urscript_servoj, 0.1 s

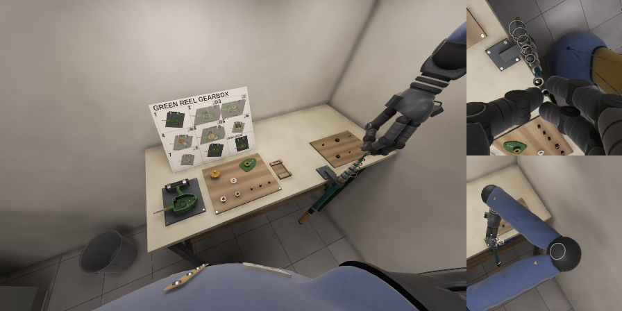R joints -5 123 7 128 -66 42 -31, 471 -457 230, -18 23 -96, -96 18 22, 0, tips 0 -12 176, 15 12 178, -15 5 176. Torso joints 599. Base. Camera 131 -9 591, 66 -1 -75, -2 -100 -1
servoj([-0.0873, 2.1499, 0.1230, 2.2282, -1.1528, 0.7406, -0.5326])
rq_move(255)
set_thumb([0.000, -0.012, 0.176])
set_index([0.015, 0.012, 0.178])
set_middle([-0.015, 0.005, 0.176])
set_torso([0.599])
set_base([0.000, 0.000, 0.0000])

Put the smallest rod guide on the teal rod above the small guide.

servoj([-0.0773, 2.1345, 0.1140, 2.2311, -1.1496, 0.7315, -0.5264])
set_thumb([0.000, -0.007, 0.174])
set_index([0.015, 0.001, 0.174])
set_base([0.000, 0.000, -0.0002])
